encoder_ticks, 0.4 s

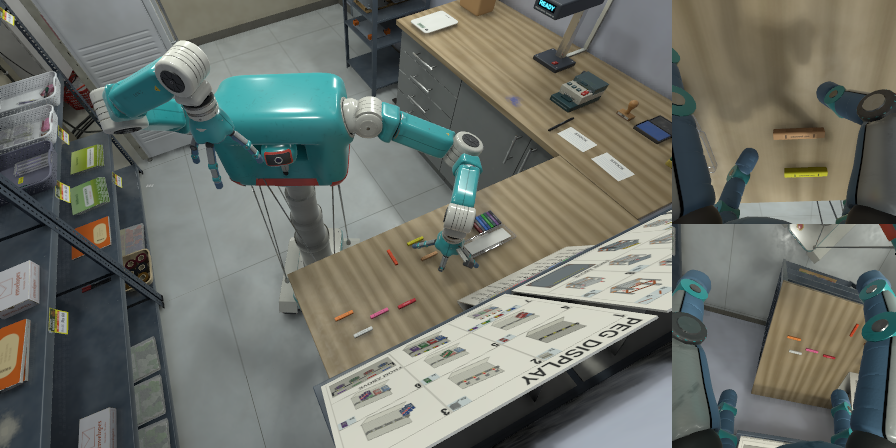R joints 128 32 -64 69 125 -115 -13, 353 -24 502, 0 0 -100, 0 100 0, 126, tips 0 -73 123, 72 0 123, 0 72 123, -72 0 123. L joints 4 70 1 106 -108 99 -3, 348 522 61, 0 0 -100, 94 -33 0, 68, tips 0 41 124, 94 0 111, 0 -41 123, -95 0 110. Torso joints 522. Base. Camera 873 300 1027, -55 -11 -83, -7 99 -8
3507,2413,1319,2829,3474,737,1905,126,0,-73,123,72,0,123,0,72,123,-72,0,123,2095,2846,2057,3254,821,3177,2014,68,0,41,124,94,0,111,0,-41,123,-95,0,110,522,0,0,2048

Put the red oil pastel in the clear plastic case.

3507,2413,1319,2828,3474,735,1904,126,0,-73,123,72,0,123,0,72,123,-72,0,123,2391,2751,1790,3139,781,3178,1781,68,0,40,124,96,0,109,0,-41,123,-96,0,109,521,0,0,2048
